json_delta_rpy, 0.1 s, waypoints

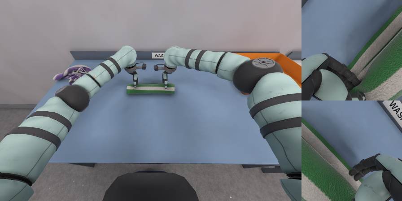R 649 -89 842, -35 -1 -93, 93 1 -35, 62, tips 13 2 105, 18 76 106, 3 76 106. L 645 94 834, -47 0 -88, -88 0 47, 13, tips 12 -25 105, 17 -50 105, 3 -52 105. Base. Head 0 40. Camera 191 -1 1279, 60 0 -80, 0 -100 0

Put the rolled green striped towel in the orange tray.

{"right": {"position": {"x": 0.1, "y": -0.3, "z": 3.0}, "rotation": {"roll": 0.1, "pitch": -3.6, "yaw": 0.0}, "thumb": {"thumb_x": 0.1, "thumb_y": -0.5, "thumb_z": 0.4}, "index": {"index_x": 0.0, "index_y": 0.4, "index_z": 0.0}, "middle": {"middle_x": 0.0, "middle_y": 0.5, "middle_z": -0.1}}, "left": {"position": {"x": -0.3, "y": 0.2, "z": 0.0}, "rotation": {"roll": 0.1, "pitch": -0.5, "yaw": 0.0}, "grip": 0.15, "thumb": {"thumb_x": 1.3, "thumb_y": -4.1, "thumb_z": -1.1}, "index": {"index_x": 0.0, "index_y": -0.2, "index_z": 0.1}, "middle": {"middle_x": 0.0, "middle_y": -0.8, "middle_z": 0.2}}, "base": {"forward": 0.3, "left": 0.0, "turn_left": 0.0}}
